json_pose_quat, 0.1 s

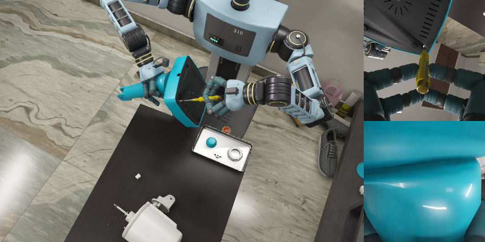R 476 -85 146, 40 71 -58, 89 -14 43, 16, tips 19 -19 108, 19 14 112, -19 15 129, -19 -9 107. L 498 60 302, 18 -84 -51, 88 38 -30, 6, tips 19 10 107, 19 -12 107, -19 -5 108, -19 5 108. Camera 1023 210 1157, -44 -17 -88, -46 89 5
{"right": {"position": [0.476, -0.085, 0.146], "rotation": [0.113, -0.613, -0.645, -0.442], "gripper": 0.016, "thumb": [0.019, -0.019, 0.108], "index": [0.019, 0.014, 0.112], "middle": [-0.019, 0.015, 0.129], "ring": [-0.019, -0.009, 0.107]}, "left": {"position": [0.498, 0.060, 0.302], "rotation": [0.323, 0.415, 0.765, -0.372], "gripper": 0.006, "thumb": [0.019, 0.010, 0.107], "index": [0.019, -0.012, 0.107], "middle": [-0.019, -0.005, 0.108], "ring": [-0.019, 0.005, 0.108]}}

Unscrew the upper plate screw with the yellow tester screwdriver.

{"right": {"position": [0.476, -0.085, 0.147], "rotation": [0.118, -0.614, -0.643, -0.442], "gripper": 0.002, "thumb": [0.019, -0.008, 0.099], "index": [0.019, 0.001, 0.102], "middle": [-0.019, 0.009, 0.128], "ring": [-0.019, 0.007, 0.076]}, "left": {"position": [0.498, 0.060, 0.303], "rotation": [0.318, 0.402, 0.770, -0.379], "gripper": 0.000, "thumb": [0.019, -0.003, 0.096], "index": [0.017, 0.007, 0.090], "middle": [-0.019, 0.015, 0.087], "ring": [-0.019, -0.015, 0.087]}}
